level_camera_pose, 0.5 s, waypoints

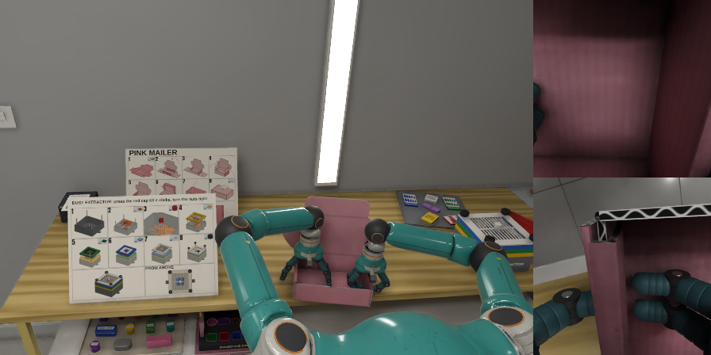R 337 936 996, 0 100 1, -100 0 10, 13, tips 0 -15 126, 12 15 129, -12 15 129. L 152 928 1042, 0 100 1, -100 0 10, 126, tips 0 75 146, 12 -74 146, -12 -74 146. Base. Camera 944, 1 48 88, 100 -3 0
R584734499500600501400500510013t500500500i500500500m500500500 L538732510500600501400500510126t500500500i500500500m500500500 B500500500

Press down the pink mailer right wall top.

R584733500500600500400500510024t500494503i500505502m500504501 L538735510495600500401495510126t500500499i500504502m500504502
